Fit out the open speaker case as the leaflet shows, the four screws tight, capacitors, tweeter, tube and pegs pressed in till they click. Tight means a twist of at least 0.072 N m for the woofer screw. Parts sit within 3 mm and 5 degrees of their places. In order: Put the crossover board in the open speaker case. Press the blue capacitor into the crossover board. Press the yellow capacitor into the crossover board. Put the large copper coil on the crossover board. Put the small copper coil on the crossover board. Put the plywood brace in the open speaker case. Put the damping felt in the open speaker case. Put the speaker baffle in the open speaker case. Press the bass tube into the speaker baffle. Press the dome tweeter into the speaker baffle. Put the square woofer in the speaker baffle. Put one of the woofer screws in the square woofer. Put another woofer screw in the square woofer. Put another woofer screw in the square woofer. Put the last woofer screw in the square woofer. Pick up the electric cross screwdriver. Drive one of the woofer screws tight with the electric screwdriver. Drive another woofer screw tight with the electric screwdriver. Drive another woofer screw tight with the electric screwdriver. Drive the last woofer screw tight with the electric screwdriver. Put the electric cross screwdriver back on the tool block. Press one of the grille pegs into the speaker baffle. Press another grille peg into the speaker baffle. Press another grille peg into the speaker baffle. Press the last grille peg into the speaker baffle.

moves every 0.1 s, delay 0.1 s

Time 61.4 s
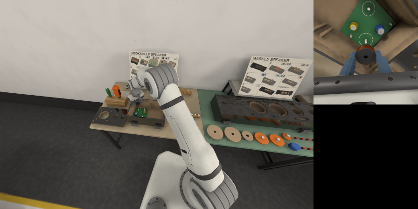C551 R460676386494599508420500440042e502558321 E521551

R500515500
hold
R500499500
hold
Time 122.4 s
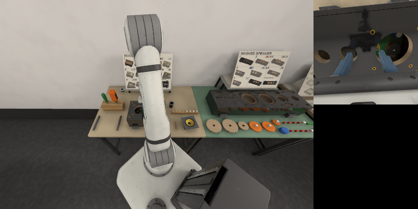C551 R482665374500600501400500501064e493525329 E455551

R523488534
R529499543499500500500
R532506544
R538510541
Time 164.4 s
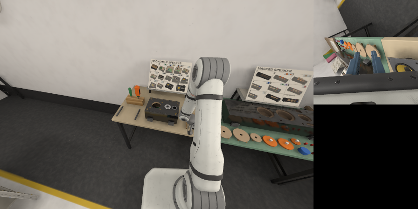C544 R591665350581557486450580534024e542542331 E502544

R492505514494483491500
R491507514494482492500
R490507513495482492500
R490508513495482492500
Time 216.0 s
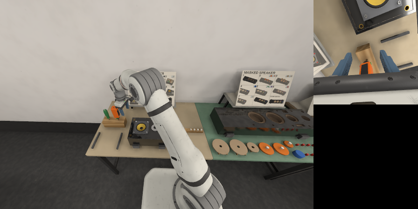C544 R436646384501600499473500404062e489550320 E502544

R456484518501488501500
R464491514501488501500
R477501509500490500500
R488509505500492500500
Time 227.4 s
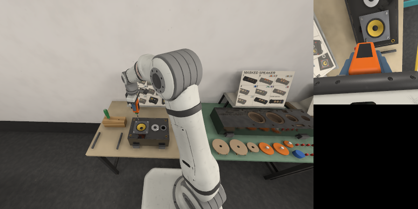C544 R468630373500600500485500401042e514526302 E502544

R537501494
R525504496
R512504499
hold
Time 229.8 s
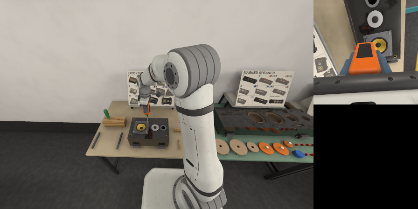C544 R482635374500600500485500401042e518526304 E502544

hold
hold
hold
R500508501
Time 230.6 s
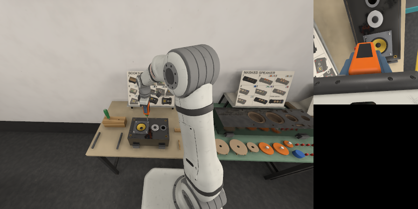C544 R482635374500600500485500401042e518526304 E502544

hold
R500508501
hold
hold
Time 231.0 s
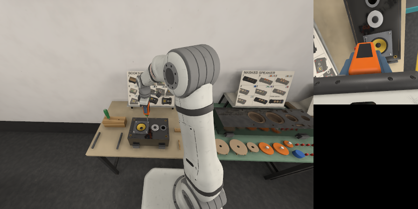C544 R482635374500600500485500401042e518526304 E502544

hold
hold
hold
hold
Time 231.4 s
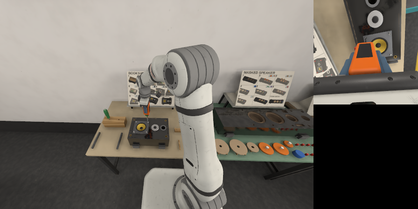C544 R482635374500600500485500401042e518526304 E502544

hold
hold
hold
hold
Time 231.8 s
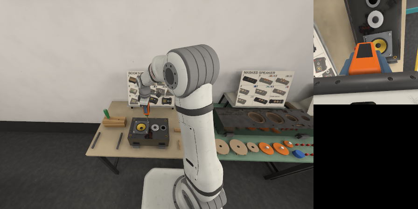C544 R482635374500600500487500401042e518526304 E502544

hold
hold
hold
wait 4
R500503500501500500500
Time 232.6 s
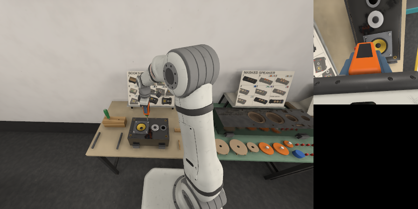C544 R482635374500600500487500401042e518526304 E502544

R500500500501498500500
R500499500
R500498500
R500496500
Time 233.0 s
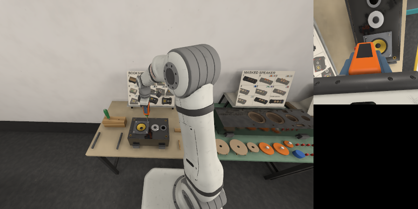C544 R482635373500600501489500401042e518526303 E502544

R500495500
R500493500
R500492500
hold
hold
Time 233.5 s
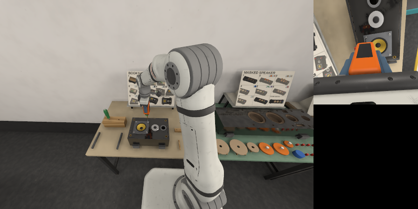C544 R482633374500600501489501401042e518525302 E502544

hold
R500492497
R500486492
R500487481
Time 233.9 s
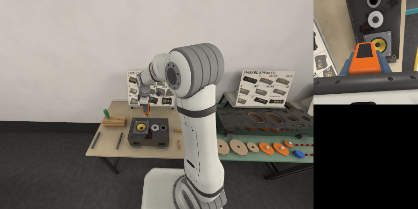C544 R482631372500600501489501401042e519524300 E502544

R500493469
R499497460
R499499457499499500500
R499502464
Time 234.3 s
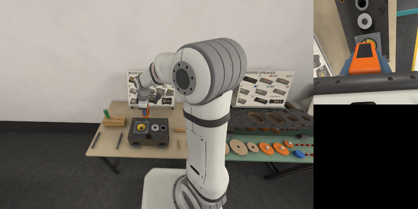C544 R482629358500600501489501401042e522520290 E502544

R499504476
R500504489
R500501496
hold
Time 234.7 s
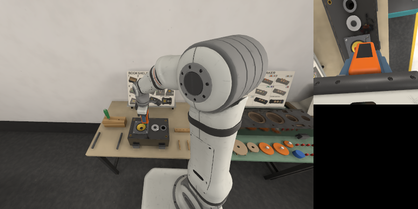C544 R482631352500600500489500401042e523519287 E502544

hold
R500503497
R499506494
R499508494
R500507497
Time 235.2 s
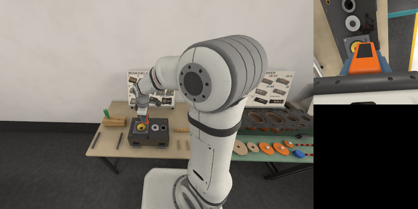C544 R481633350500600501489500401042e522519287 E502544

R500507499
R500505500500500501500
R500506500
R500507500
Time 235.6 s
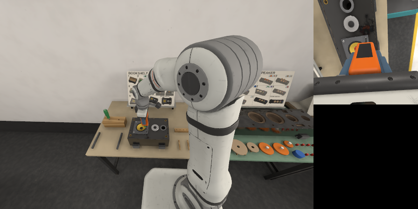C544 R481634350500600501489501401042e522519288 E502544

R499508500
hold
hold
hold
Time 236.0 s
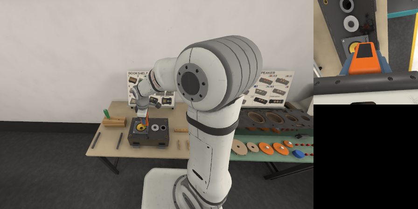C544 R481634350500600501489501401042e522519288 E502544

R500508500
hold
hold
R499508500
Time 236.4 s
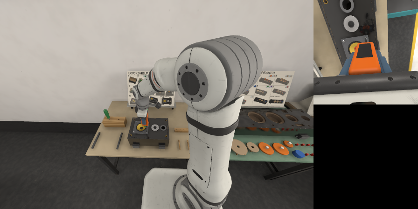C544 R481634350500600501489501401042e522519288 E502544

hold
R499508500
hold
hold
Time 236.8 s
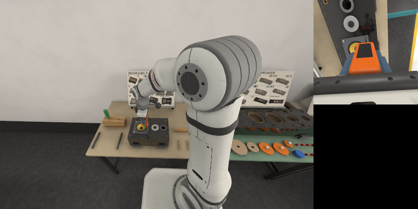C544 R481635350500600501489501401042e522519288 E502544

R500508500
hold
R499508500
R499508500
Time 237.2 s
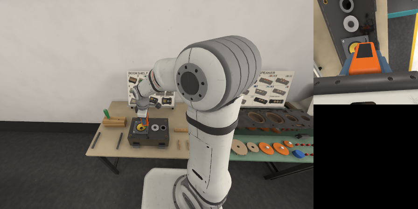C544 R481635350500600501489501401042e522519288 E502544

hold
hold
R500508500
hold
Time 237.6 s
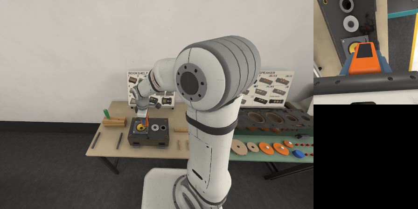C544 R481635350500600501489501401042e522519288 E502544

hold
R499508500
hold
hold
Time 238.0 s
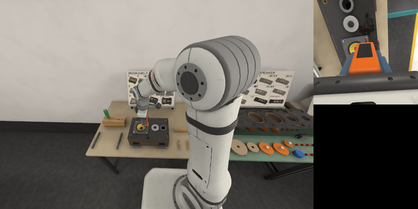C544 R481635350500600501490501401042e521519288 E502544

hold
hold
hold
hold
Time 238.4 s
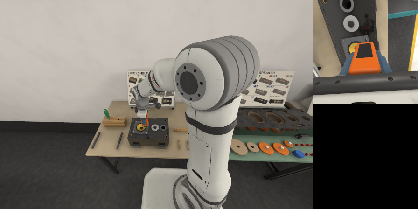C544 R481635350500600501491501400042e521519288 E502544

hold
R500507500
hold
R500505500500502501500
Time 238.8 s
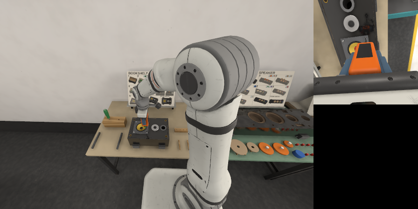C544 R481635350500600501492501400042e521519288 E502544

R500502500500500501500
R500499500500499500500
R499498500
R499497500
R500495500500500501500
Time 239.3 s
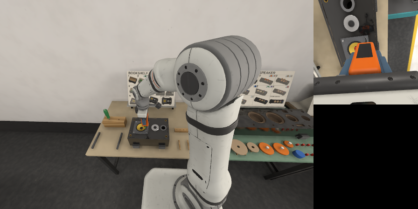C544 R481635350500600501493501400042e522519287 E502544

R500494500
R500493500
R500495500
R500497500
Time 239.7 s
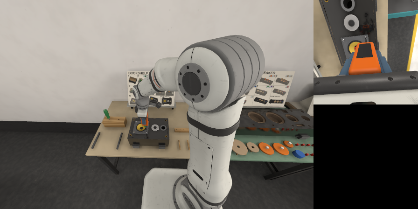C544 R481633350499600501493500400042e523519287 E502544

hold
hold
R497492500
R492487501
R479487502
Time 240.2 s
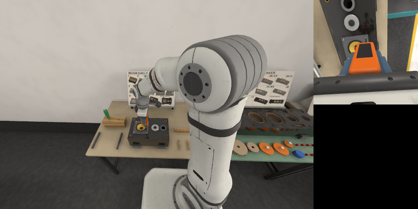C544 R481631350499600501493501400042e523519286 E502544

R467494503
R457498505
R455500505
R463502504
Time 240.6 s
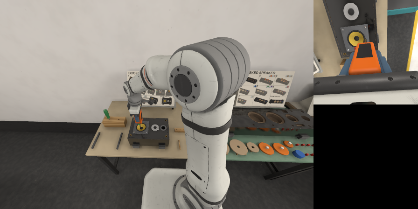C544 R467629352500600500493500400042e515521290 E502544

R475504503
R488503502
hold
hold
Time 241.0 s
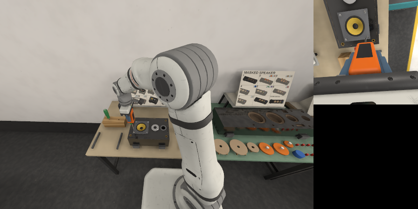C544 R458631353500600500493500400042e511523293 E502544

hold
hold
R501503496
R501506493
R500508493
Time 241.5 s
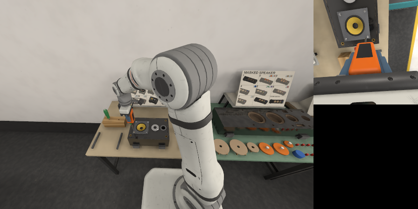C544 R458632352499600501493501400042e511523292 E502544

R500507497
R500507499
R500505500
R500506500
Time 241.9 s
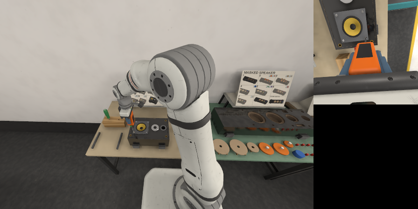C544 R458634351500600501493501400042e510524293 E502544

R500507500
R500508500
hold
hold
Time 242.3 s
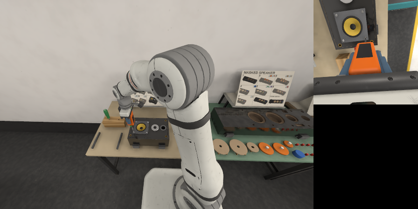C544 R458634351500600501493501400042e510524293 E502544

hold
hold
R500508500
hold
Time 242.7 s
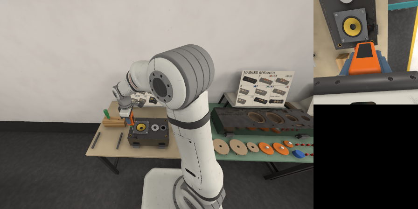C544 R458634351500600501493501400042e510524293 E502544

hold
hold
R500508500
hold
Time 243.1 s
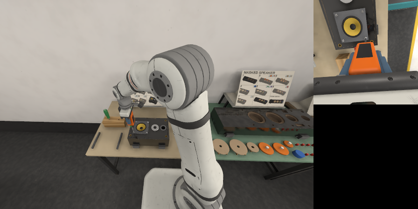C544 R458635351500600501493501400042e510524293 E502544

hold
hold
R500508500
hold
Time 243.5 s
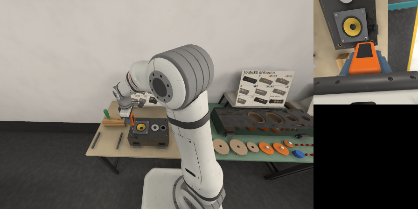C544 R458635351500600501493501400042e510524293 E502544

hold
hold
R500508500
hold
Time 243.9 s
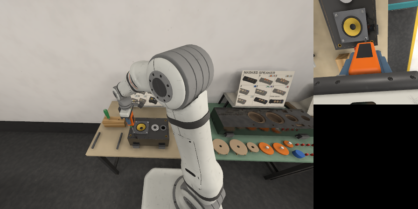C544 R458635351500600501493501400042e510524293 E502544

hold
hold
hold
hold
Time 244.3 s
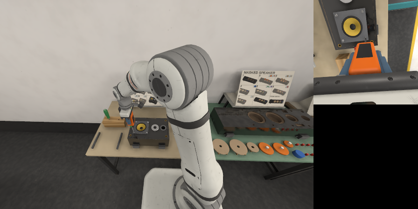C544 R458635351500600501493501400042e510524294 E502544

hold
hold
hold
hold
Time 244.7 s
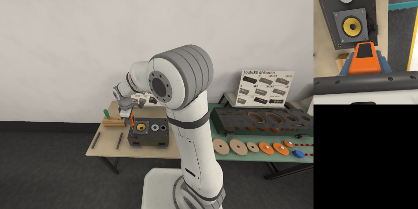C544 R458635351500600501493501400042e510524294 E502544

hold
hold
hold
hold
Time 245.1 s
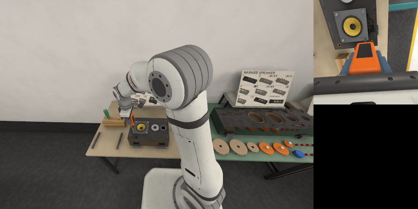C544 R458635351500600501495501400042e510524294 E502544

hold
R500503500500501501500
R500500500500499500500
R500499500
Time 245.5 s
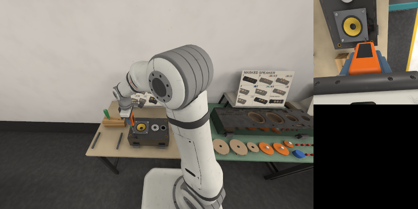C544 R458635351500600501495501400042e510524293 E502544

R500498500
R500496500
R500495500
R500493500
R501494499
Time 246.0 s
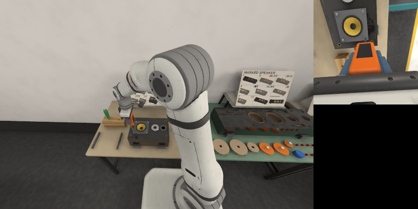C544 R458634351500600501496501400042e511523293 E502544

R500496500
R500498500
hold
hold
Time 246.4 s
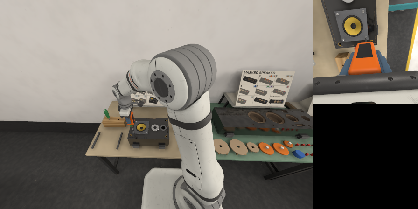C544 R458633351500600501496501400042e511523292 E502544

R499491500
R497484503
R488483511
R479490519
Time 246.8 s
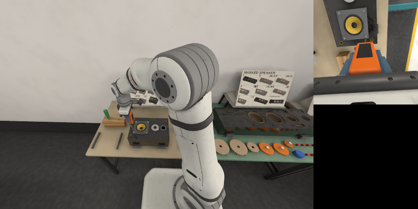C544 R455628354500600501496501400042e511523292 E502544

R469499528
R463506533
R461511535500500501500
R461513535
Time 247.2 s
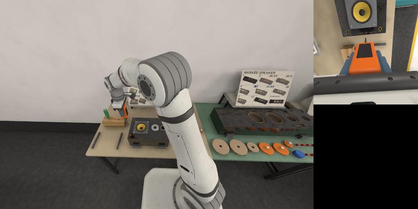C544 R441631366500600500495500400042e500532303 E502544

R462515535
R462515535
R462517535
R463518534501501501500
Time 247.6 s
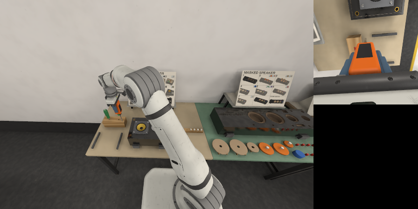C544 R427637379500600500495500400042e488547315 E502544

R467519530
R473518524
R483517515
R492515508
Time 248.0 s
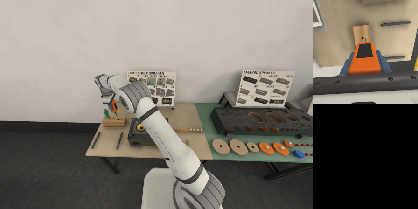C544 R416645389499600500495500400042e480562323 E502544

R498508502
R500502500
hold
hold
R502503503
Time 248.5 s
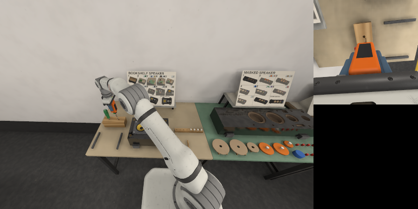C544 R416648389499600501495501400042e479564324 E502544

R503508506
R503512506
R501511503
R500506500
